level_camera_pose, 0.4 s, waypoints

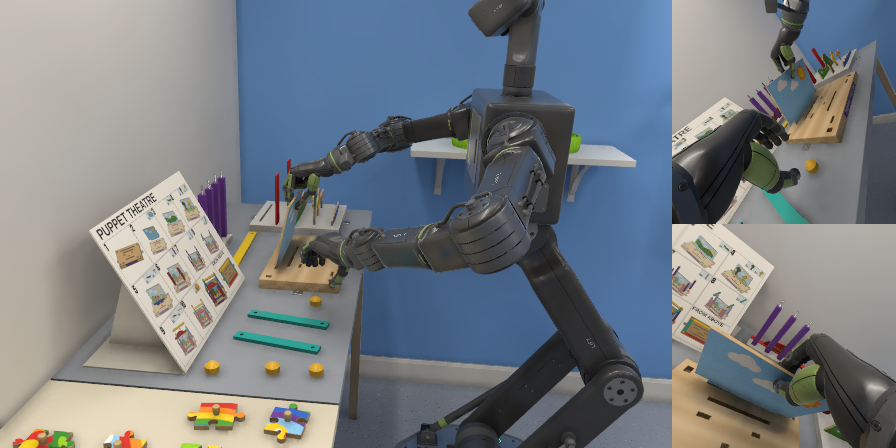R -95 448 1462, -34 94 -2, -93 -34 14, 0, tips 15 37 124, 24 51 126, 6 52 126, -10 42 56, -22 42 51. L -8 515 1191, -26 87 42, 46 49 -74, 45, tips 15 -17 124, 21 -76 125, 4 -77 125, -12 -78 122, -27 -79 109. Base. Camera 1413, 1 32 95, 100 -2 0
R476612616466594498407466514000t500500500i500500500m500500500r500500500l500500500 L498629548474587542546549426045t500500500i500500500m500500500r500500500l500500500 B500500500

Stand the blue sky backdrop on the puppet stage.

R471613616485599496402485513000t502515495i498491497m499493496
